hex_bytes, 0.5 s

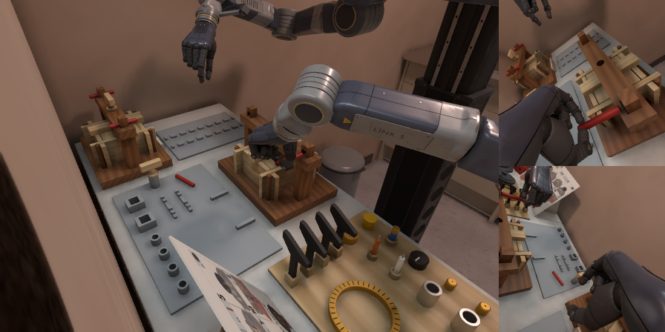R -122 309 835, -5 98 -20, -21 -21 -96, 21, tips 15 22 124, 15 72 125, 6 43 74, -10 40 66, -22 39 60. L 59 391 535, 8 100 4, 57 -1 -82, 1, tips 17 -34 107, 19 -55 108, 6 -44 67, -10 -42 60, -21 -40 55. Base. Camera 549, 0 59 81, 100 0 0

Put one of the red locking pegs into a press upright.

800800800800800800C858008008008008008008008008008008008008008008008DB80482B80C8167F7FFF800800800800800800800800800800800800800800800800800800
